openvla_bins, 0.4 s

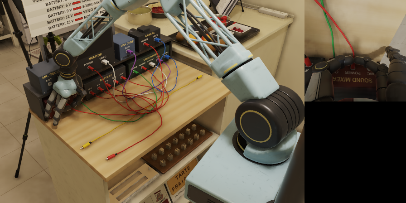R -361 28 1314, -13 75 65, -66 42 -62, 0, tips 0 -16 159, 30 94 177, 0 6 161, -30 95 177. Camera 832, 0 -81 -59

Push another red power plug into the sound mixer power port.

129 129 127 128 128 128 21 128 116 132 128 151 113 128 150 135 128 148 116
